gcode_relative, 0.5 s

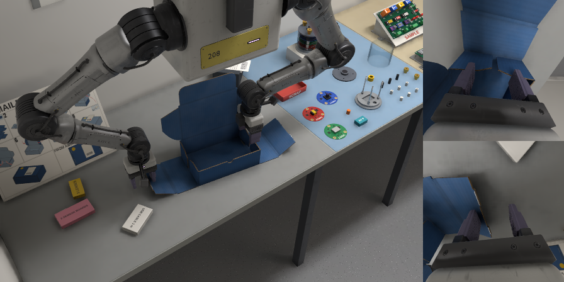R -45 -268 862, 0 0 -100, -8 -100 0, 56. L -15 130 905, 0 0 -100, 100 -8 0, 67. Base. Camera 1056 -610 2151, -62 34 -70, 50 87 -2

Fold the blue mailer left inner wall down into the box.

T1 G91 G1 X-0.5 Y-6.9 Z-17.0 A0.0 B0.0 C0.0 S56.3
T2 G91 G1 X0.0 Y0.0 Z0.0 A0.0 B0.0 C0.0 S68.4
